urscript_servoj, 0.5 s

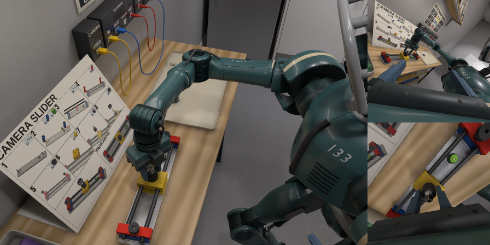R joints 84 30 -79 91 -95 98 116, 493 -124 76, 0 -1 -100, -84 -55 0, 36. L joints 9 51 35 126 -44 81 -6, 307 243 307, 19 -97 -13, -88 -22 42, 110. Torso joints 295. Base. Camera 482 395 792, -11 -69 -71, -99 15 0
servoj([1.4655, 0.5308, -1.3797, 1.5900, -1.6663, 1.7172, 2.0330]) # right
rq_move(171) # right
servoj([0.1551, 0.8979, 0.6077, 2.1936, -0.7751, 1.4096, -0.1006]) # left
rq_move(0) # left
set_torso([0.295])
set_base([0.000, 0.000, 0.0000])

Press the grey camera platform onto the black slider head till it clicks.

servoj([1.4685, 0.5328, -1.3842, 1.5925, -1.6646, 1.7125, 1.8240]) # right
rq_move(147) # right
set_base([0.000, 0.000, -0.0004])
